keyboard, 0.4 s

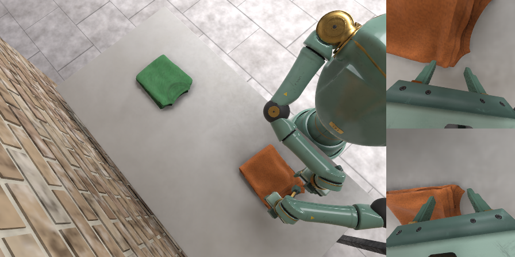R 391 1124 105, -8 100 2, 67 7 -74, 77. L 255 1129 14, -4 100 7, 61 8 -79, 68. Base. Camera 1979, -6 95 30, 100 6 0

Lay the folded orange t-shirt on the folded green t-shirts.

R> f9 L> f7
